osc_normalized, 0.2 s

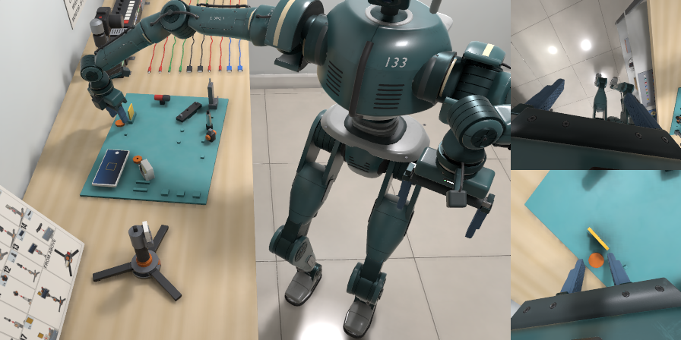R 208 -744 42, -22 2 -98, 7 100 1, 42. L 387 253 373, 0 0 -100, 0 -100 0, 110. Base. Camera 1003 269 1025, -59 -37 -71, -53 85 0

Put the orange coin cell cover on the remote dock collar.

[0.008, -0.006, -0.028, 0.000, 0.000, 0.000, 0.23, 0.000, 0.000, 0.000, 0.000, 0.000, 0.000, -1.00, 0.000, 0.000, 0.000]
